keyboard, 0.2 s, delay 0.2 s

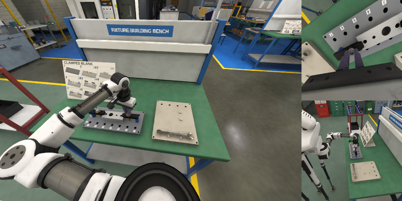R -138 476 385, 0 100 0, -92 -1 39, 16. Base. Head 8 44. Camera 559, 0 70 72, 100 0 0

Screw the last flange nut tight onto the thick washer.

> z15
